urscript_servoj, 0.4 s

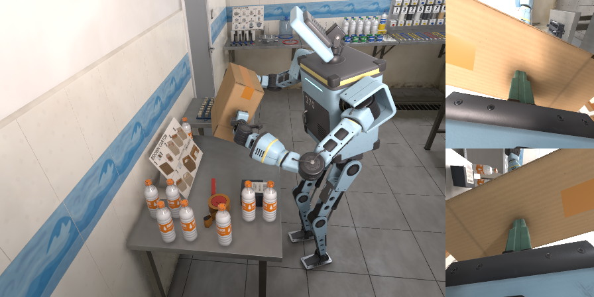R joints 28 56 2 89 143 -83 2, 429 -358 404, 16 99 0, -29 5 96, 0. L joints 68 24 -56 87 135 -52 3, 473 -50 394, -16 -99 -1, 29 -4 -96, 0. Torso joints 504. Base. Camera 771 1174 1044, -14 -82 -56, -98 21 -7
servoj([0.4941, 0.9827, 0.0388, 1.5619, 2.4990, -1.4436, 0.0380]) # right
rq_move(255) # right
servoj([1.1940, 0.4244, -0.9788, 1.5125, 2.3644, -0.9031, 0.0531]) # left
rq_move(255) # left
set_torso([0.504])
set_base([0.000, 0.000, 0.0000])

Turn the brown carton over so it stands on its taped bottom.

servoj([0.5089, 0.8326, 0.1704, 1.5980, 2.3488, -1.5333, -0.5332]) # right
rq_move(254) # right
servoj([1.0948, 0.3913, -0.8419, 1.5704, 2.2089, -0.9476, -0.5410]) # left
